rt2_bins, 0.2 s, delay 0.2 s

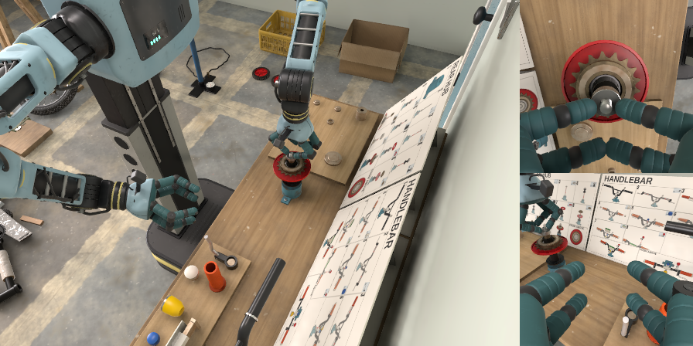R 320 -272 211, 82 47 -31, 50 -87 0, 39, tips 19 -28 131, 19 28 131, -19 28 131, -19 -28 131. L 441 3 151, 0 -1 -100, -100 6 0, 14, tips 19 15 109, 19 -15 109, -19 -7 105, -19 7 105. Base. Camera 706 -572 905, -33 51 -80, 88 48 -7

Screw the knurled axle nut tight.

0 128 128 128 128 128 128 166 128 128 128 128 128 128 128 128 128 128 128 128 130 126 128 128 129 85 255 128 128 128 128 128 128 128 128 128 128 128 128 128 128 128
